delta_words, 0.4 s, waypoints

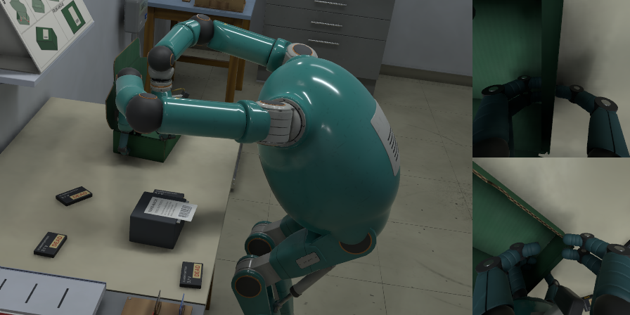R -118 901 1804, 8 100 -4, 49 -7 -87, 30, tips 0 -24 130, 12 24 131, -12 22 130. L -211 959 1799, 2 99 10, -22 10 -97, 8, tips 0 12 128, 12 -13 131, -12 -13 130. Base. Camera 972, 5 46 88, 99 -11 0

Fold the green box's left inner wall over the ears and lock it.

R away 2 tipaway 2 tipright 1 open 9t500500500i500503503m500515510 L down 1 tipaway 0 open 4t500504500i500497500m500497500 B500500500
